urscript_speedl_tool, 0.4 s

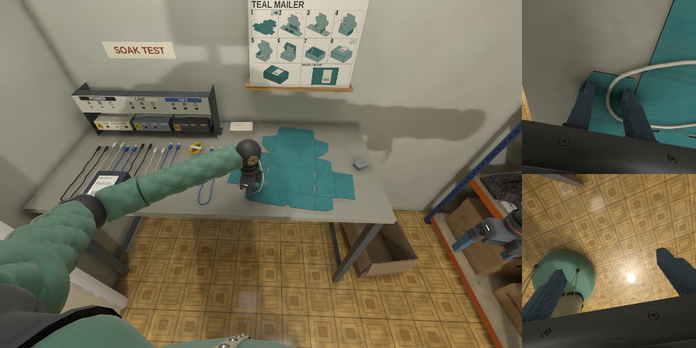R 588 596 257, 0 100 0, 98 0 -18, 110. L -44 722 558, 0 100 0, 21 0 98, 32. Base. Head 10 48. Camera 737, 0 74 67, 100 0 0

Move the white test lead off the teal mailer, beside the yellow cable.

speedl(in_tool([0.001, 0.000, 0.000, 0.00, 0.00, 0.00]), a=5) # right
rq_move(0) # right
speedl(in_tool([0.002, 0.000, -0.001, -0.01, -0.02, 0.00]), a=5) # left
rq_move(255) # left
set_base([0.000, 0.000, 0.000])
set_head([0.00, 0.00])
